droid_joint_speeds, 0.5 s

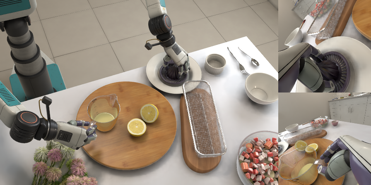R joints 78 -4 -53 23 103 -60 -10, 683 144 131, -42 63 -65, 83 55 0, 13, tips 15 32 122, 20 61 122, 4 61 123, -12 56 120, -28 57 108. L joints -45 102 18 92 55 -33 70, 498 566 30, 0 0 -100, -86 -51 0, 50, tips 15 -14 122, 21 -79 123, 4 -79 123, -12 -73 120, -28 -94 102. Torso joints 331. Camera 1214 48 1056, -53 26 -81, 39 92 5

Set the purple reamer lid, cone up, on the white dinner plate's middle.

[-0.01, 0.02, -0.01, 0.04, -0.01, 0.00, 0.02, 0.84, -0.001, -0.019, 0.006, -0.001, 0.007, 0.001, 0.000, 0.013, 0.005, 0.000, 0.002, 0.000, 0.000, 0.002, 0.000, 0.11, -0.04, -0.02, 0.03, 0.05, -0.07, -0.09, 0.44, -0.002, 0.026, 0.004, 0.002, -0.016, 0.000, -0.001, -0.012, 0.002, 0.000, 0.000, 0.000, 0.000, 0.000, 0.000, 0.000]
